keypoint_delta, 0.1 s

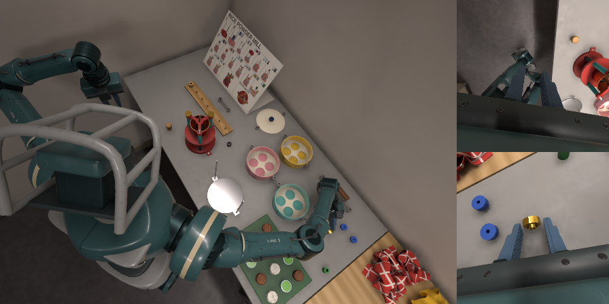R 514 1004 137, 20 70 -68, -96 -1 -29, 35. L -335 708 504, 0 100 0, 95 0 31, 25. Base. Camera 1020, 8 90 43, 100 -9 0

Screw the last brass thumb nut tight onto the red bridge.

R498495504507500502496500499 L500500500500500500500500500 B500500500
